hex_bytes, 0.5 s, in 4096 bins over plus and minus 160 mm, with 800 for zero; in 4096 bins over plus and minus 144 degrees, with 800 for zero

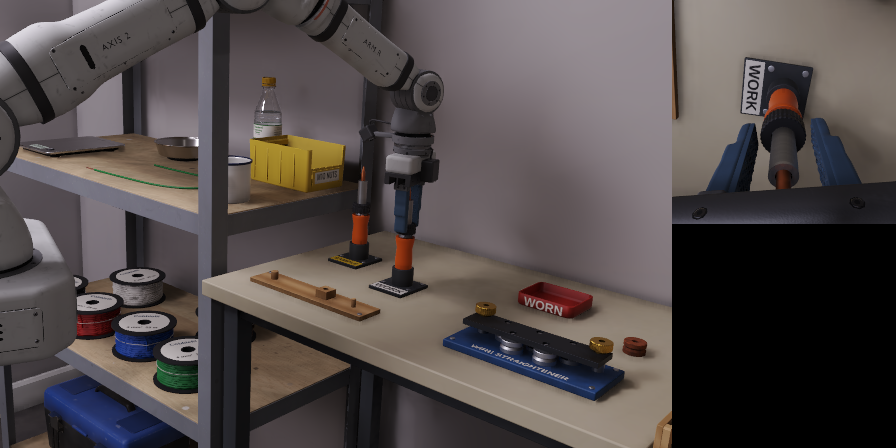R 137 331 1284, 0 100 0, 47 0 88, 41. Base. Camera 449, 1 26 97, 100 -5 0

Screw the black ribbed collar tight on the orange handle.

7FD7F9802800802478A17800800800
